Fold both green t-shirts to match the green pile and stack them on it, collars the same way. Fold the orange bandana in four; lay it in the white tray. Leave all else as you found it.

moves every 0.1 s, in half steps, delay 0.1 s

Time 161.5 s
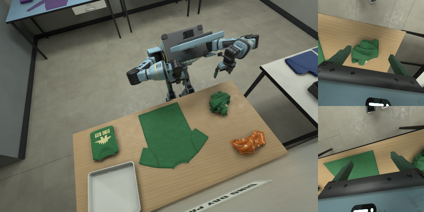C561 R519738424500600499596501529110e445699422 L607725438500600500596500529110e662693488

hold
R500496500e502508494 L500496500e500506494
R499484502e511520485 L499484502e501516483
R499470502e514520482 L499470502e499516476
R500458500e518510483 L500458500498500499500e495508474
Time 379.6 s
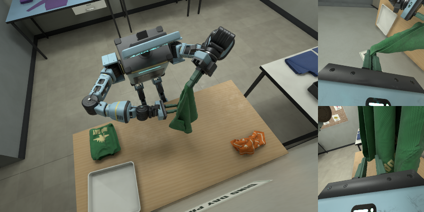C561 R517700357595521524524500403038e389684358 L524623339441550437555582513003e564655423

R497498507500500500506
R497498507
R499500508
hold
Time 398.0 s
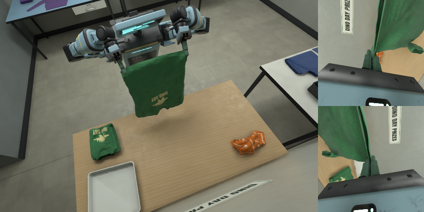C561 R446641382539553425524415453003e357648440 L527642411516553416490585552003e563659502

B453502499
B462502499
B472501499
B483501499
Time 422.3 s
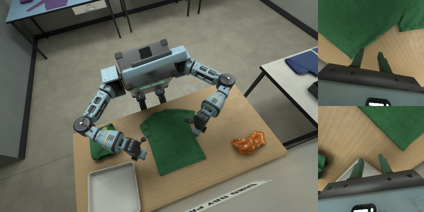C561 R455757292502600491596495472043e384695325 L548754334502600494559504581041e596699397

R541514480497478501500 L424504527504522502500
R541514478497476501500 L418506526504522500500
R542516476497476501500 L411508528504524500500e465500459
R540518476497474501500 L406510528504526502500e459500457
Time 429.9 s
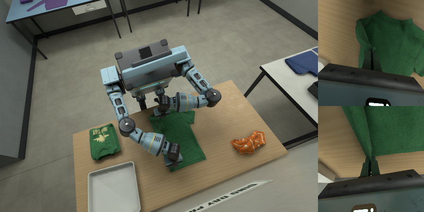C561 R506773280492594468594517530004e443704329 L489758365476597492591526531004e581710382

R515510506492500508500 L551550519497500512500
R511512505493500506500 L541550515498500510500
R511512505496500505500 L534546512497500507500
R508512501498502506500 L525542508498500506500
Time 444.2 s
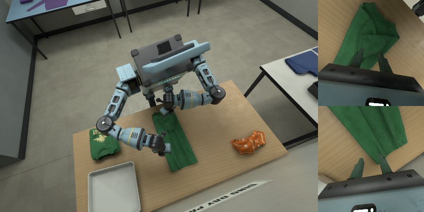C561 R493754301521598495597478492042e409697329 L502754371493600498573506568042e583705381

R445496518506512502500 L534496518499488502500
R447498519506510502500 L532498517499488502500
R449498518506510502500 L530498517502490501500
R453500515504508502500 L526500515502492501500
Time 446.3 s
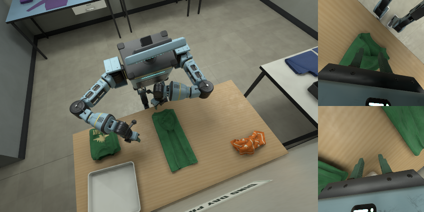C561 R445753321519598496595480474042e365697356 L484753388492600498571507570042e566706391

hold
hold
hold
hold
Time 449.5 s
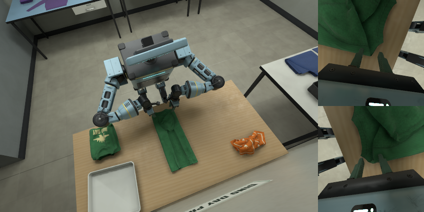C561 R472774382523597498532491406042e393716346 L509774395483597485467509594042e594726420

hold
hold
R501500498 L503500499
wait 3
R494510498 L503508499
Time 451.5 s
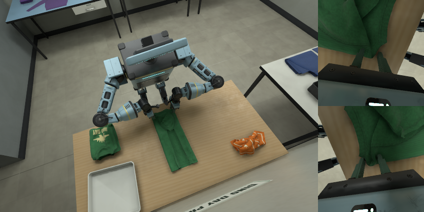C561 R471782380522597499532491405034e390719348 L510782394483597485467509594031e594729424

R502504490500500500490 L504504491500500500490
R503504493500500500492 L505504489
R504506491500500500490 L503506493501500498490
R502506490 L504506491501498498490
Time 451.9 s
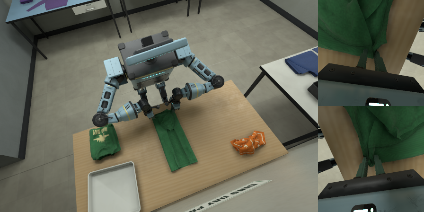C561 R471782379523597498531491406014e390719348 L511782392483597485467509594013e594729424

R502506490502500501493 L504506491502498501494
R504506486502500501493 L505506489500500500494
R504508486 L505508489
L504508491
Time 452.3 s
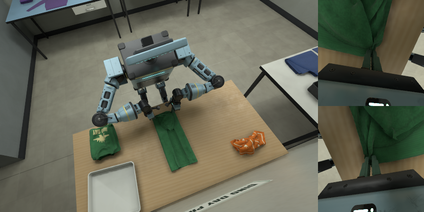C561 R472782377523597499532492406007e389718348 L511782390483597484467509594005e595728423

hold
hold
hold
R500498496 L503498497502500501500
R500486496502500501500 L503488497504500502500e502486494
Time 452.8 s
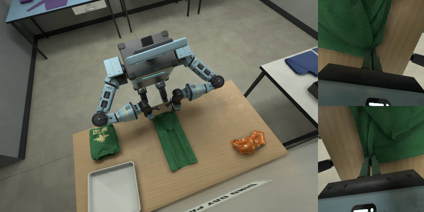C561 R472781376523597499532492405006e389718348 L512781390483597485467508594004e595728423

R502476496504500502500 L502478496504500502500
R501468498504500502500 L501470498504500502500
R500462500504500502500 L500462500504500500500
R500454500506498502500e503468493 L500456500506500500500
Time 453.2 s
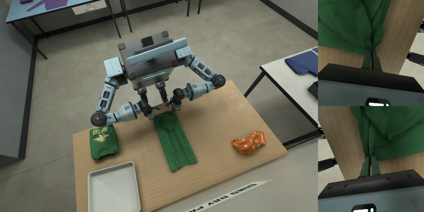C561 R472775376522598502532495405006e389714347 L512775390482598488467506594004e595724421

R500448500507498503500e503462493 L500448500507502503500
R500442500509500504500e500462494 L501442498509502504500
R500436500509500504500e500462494 L501436498509500504500
R501432498509498504500e500462494 L500434500510500502500
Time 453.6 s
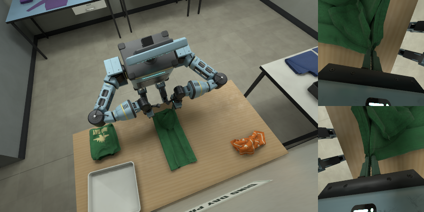C561 R472762376519598508532501405006e389706345 L512762389480598494468499595004e596717419

R501430498511498505500e500464496 L501430498512502503500
R502430496511498505500e502462496 L500428496511502505500
R502434494512498503500 L500434496511500505500
R502440494510498502500 L502442494510500502500
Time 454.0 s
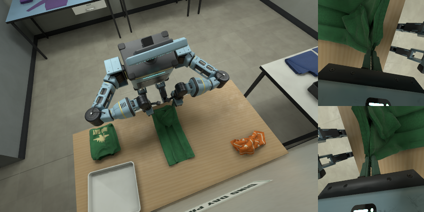C561 R473747375517597516534510406006e390698345 L512747389477597502468490594004e596709416

R504450491507500503500 L504452491508502501500
R505462489507500503500 L505462487507502503500
R506470481506500502500 L506470481506500502500
R508478475504500502500 L508478475504500502500
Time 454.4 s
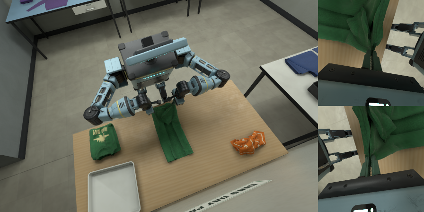C561 R474738372515597521533515407006e391694344 L513738386475597508469485594004e595705414

R508484475 L508484475504500502500
R507488479502498501500 L509488478
R505492487502498501500 L505492487
hold
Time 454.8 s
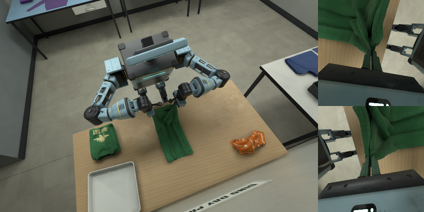C561 R475735368514596523534517408006e392693344 L515735382475596509470483594004e594704413

hold
hold
hold
hold
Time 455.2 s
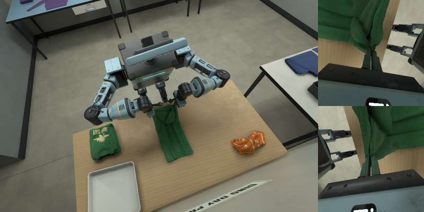C561 R475735368514596523534517408006e392693344 L515735382475596509470483594004e594704413

hold
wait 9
B507500500
B521500499
B535499498
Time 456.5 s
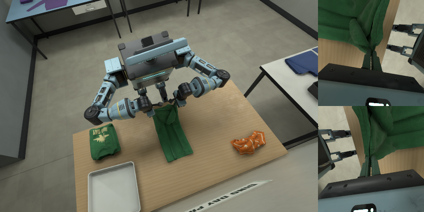C561 R475735367514596523534517408006e393693341 L515735381475596509470484594004e595704409

B542499498
B540499499
B527499499
hold
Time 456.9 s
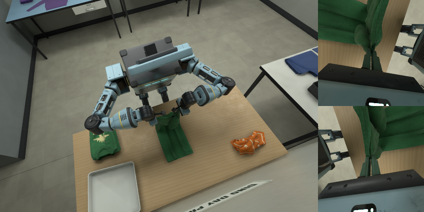C561 R481735349514596523534518407006e398693325 L520735362475596510470483594004e600704393

hold
hold
hold
hold
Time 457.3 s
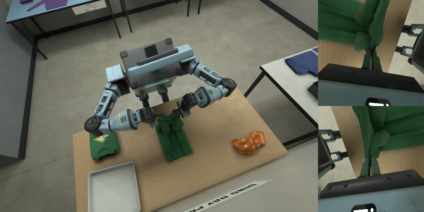C561 R480735350514596523534517407006e398693326 L520735363475596509470483594004e600704393

hold
hold
hold
hold
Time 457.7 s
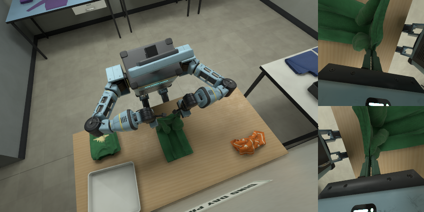C561 R480735349514596523534517407006e398693326 L520735363475596509470483594004e600704393

hold
hold
hold
hold
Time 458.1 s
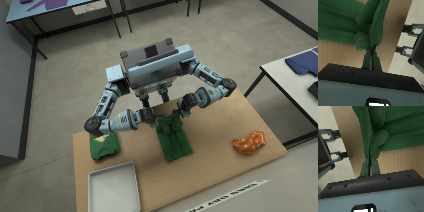C561 R480735349514596523534517407006e398693326 L520735363475596509470483594004e600704393

hold
hold
R505500487 L505500487
R511500474 L511500474
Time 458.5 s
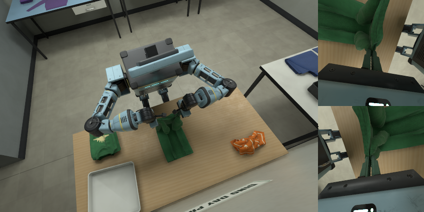C561 R481735348514596523534517407006e398693326 L521735362475596509470483594004e600704393

R514502467 L514502467
R515504463 L515504465
R517504459 L517506459
R519506454 L519506454
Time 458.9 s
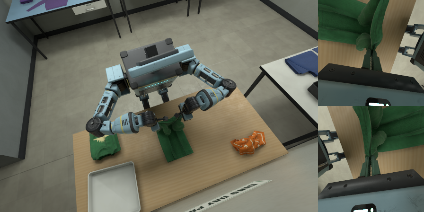C561 R484736341514596523534518407006e401694325 L523736355474596509470483594004e599704392

R520508446 L521508448501500498500
R522512442 L521512444503500499500
R523522438502500501500 L522522437
R522532436504500502500 L522532436504500502500
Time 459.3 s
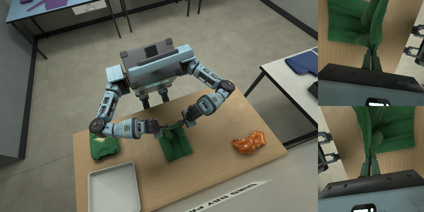C561 R489739328513596524534519408006e406696324 L528739341475596511470482594004e595705389

R522542436504498502500 L522542436506500502500
R522548437504498502500e536516497 L521548439506500502500
R519552443504500500500 L519552443504500502500
R519552449504500500500 L519554449504500502500
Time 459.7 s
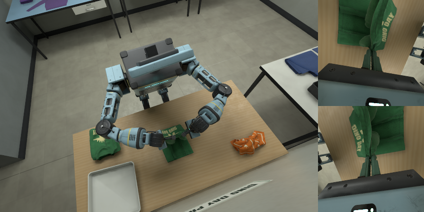C561 R493747316512595528534522409006e414701323 L533747329473595515471477593004e590709384

R517552455504500502500 L516554457504500502500
R514552460504500502500 L513552462504500500500
R512550466504500502500 L511548468504502500500
R510546472504500502500 L510544472504502502500
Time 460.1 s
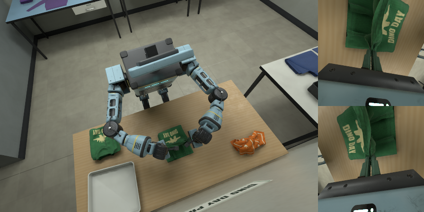C561 R496759306511594532534526410006e423706324 L536759320472594519471473592004e583713380

R507538477504500502500 L507540477504500502500
R505534483 L506534481
R506530485502500501500 L504530484502500501500
R505526487502500501500 L505526489504500502500
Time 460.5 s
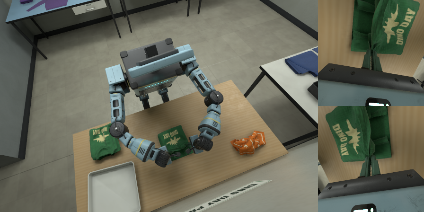C561 R498768301510593535534530411006e429710325 L538768315471593521472470591004e577715377

R503516493502500501500 L502516494
hold
hold
hold
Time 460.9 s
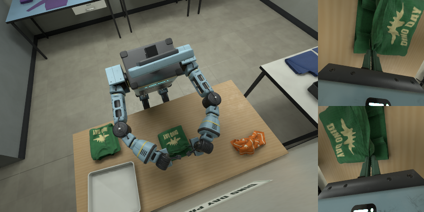C561 R498770300509593535534530411006e431711326 L538770314471593522472469591004e576716376

hold
hold
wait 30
R502512496 L501512498
R505524493 L502524496
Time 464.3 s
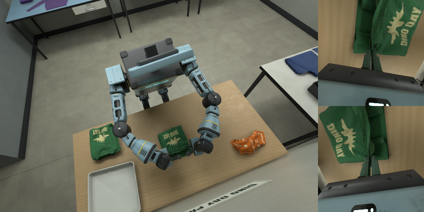C561 R498770300510593535534530411006e432711326 L538770314471593522472469591004e575716376

R505530493 L504530495
R505526493 L504526495
R503516497 L503516497
R501506498
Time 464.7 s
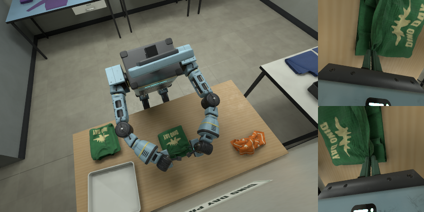C561 R499776299509593536534531411006e435714327 L539776313471593523472469591005e573718376

hold
hold
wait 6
R500500500500500500504 L500500500498500499505
R500500500498500499521 L501500498498500499523
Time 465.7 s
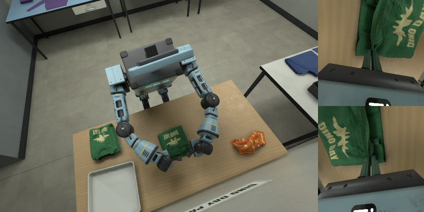C561 R499776299509593535534530411006e435714327 L539776313471593522472469591005e574718376

R502500496 L502502496498500499500
R504500491496500498519 L502500490496500498521
R510498476488502497500 L508498475489498495500
R514496460481502494500 L514496460483498495500
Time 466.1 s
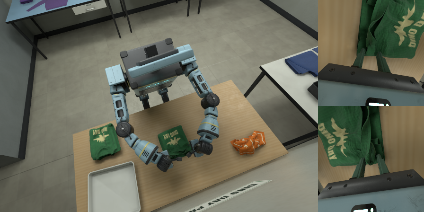C561 R500776297510594533534527410042e435713327 L539776311472594519472472592042e573718376

R515496452479502493500 L515496452479498493500
R515496454481502494503 L515494454479498493503
R510486472487502495500 L510486472487498495500
R504472491 L504474491494500498500
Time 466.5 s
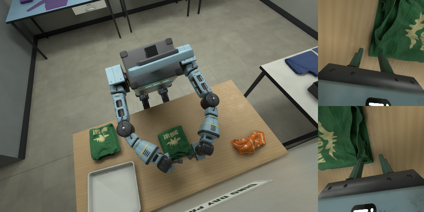C561 R503775288515597519534513407045e437711327 L543775302476597505469487594045e572716374

R499466502496500498500 L499466502496500498500
R500466506 L498464504498500499503
R498470504 L498470504
R498476504500500500503 L498478504
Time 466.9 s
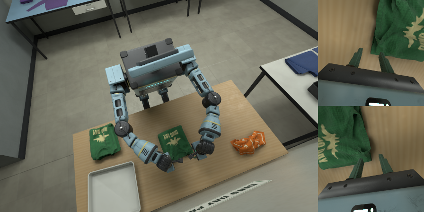C561 R503768288516597516534510406045e434708326 L542768302477597503469490595048e575712375

R498488504 L499488502
hold
L500498500
hold
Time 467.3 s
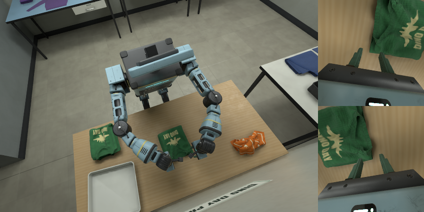C561 R503766288516597516534510406048e433707325 L542766302477597503469489594048e576712375

L500500500
R500500500
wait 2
R500504506502500501500 L494506508
R499510517504500502500 L491510518502500501500
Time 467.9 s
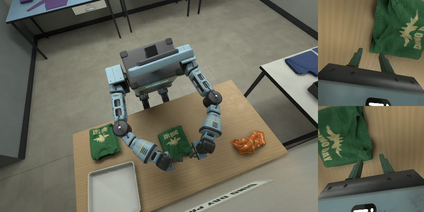C561 R503766289516597517534511406048e433707325 L542766303477597503469489594048e576712376

R498518525506500502500 L487518525506500502500
R499526528506500502504 L485526526507500503504
R498536521507500503500 L486536522507500503500
R499542513506498500500 L492540514506500502500
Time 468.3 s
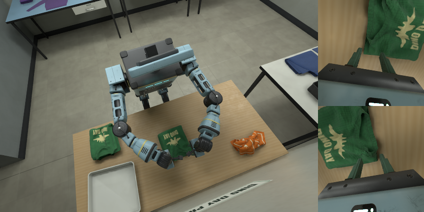C561 R503773294514597522533516407052e432710326 L539773308475596508469484594052e578716377

R501544509504498500500 L497542507
R499542502 L499540502
R500532500 L500530500
R500522500 L499522502
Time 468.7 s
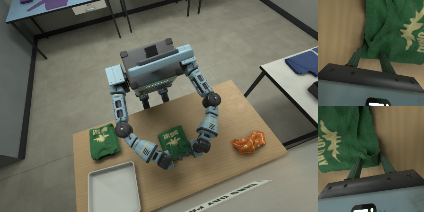C561 R502780295514596523534517408052e434715327 L539780309475596509469483594052e576720378

R500510500 L500512500
R500504500
hold
hold
hold
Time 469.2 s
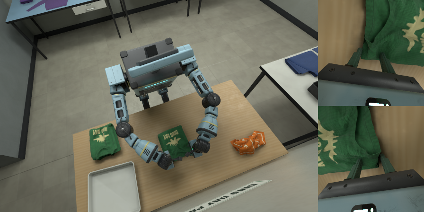C561 R502781295514596523534517408052e434715327 L538780309475596509469484594052e576720378

hold
R499502502500500500492 L500506504502502501492
R498504506500500500484 L500506506502502501490
R497504507 L497506507503500499490
R498502506500502500490 L496506509501500498490
R498502506 L496506509500500500490
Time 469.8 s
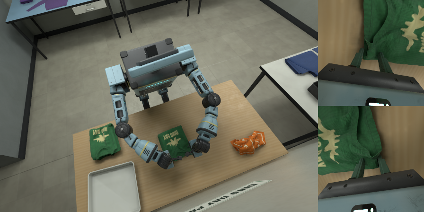C561 R502782296514596523534517407027e432716327 L538781310476597509470483594033e577720378

R497502507499500502490 L499504508500500500490
R497504507499498502490 L499506508502500501490
R498504506500500500494 L500506506500500500490
R498506506 L500506506
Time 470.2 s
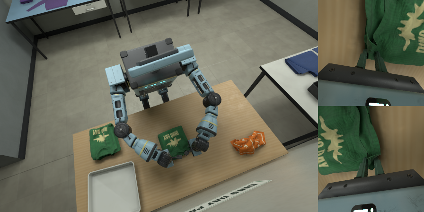C561 R502781298514596523534517407013e431716327 L537781312475596509470483594016e578721379

R498506506500500500493 L500508506500500500492
R496508509500500500494 L498510510502500501492
R495508511 L497512512501500498494
L500510511501500498495
